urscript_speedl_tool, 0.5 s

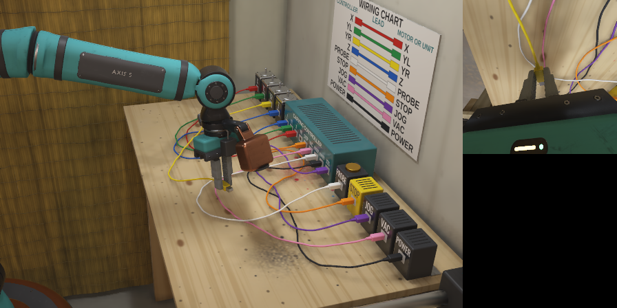R -17 665 1089, 9 99 -13, 78 1 63, 16. Camera 1587, 0 48 88, 100 0 0

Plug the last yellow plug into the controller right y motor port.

speedl(in_tool([0.085, 0.272, -0.020, -0.14, -0.01, -0.97]), a=5)
rq_move(255)
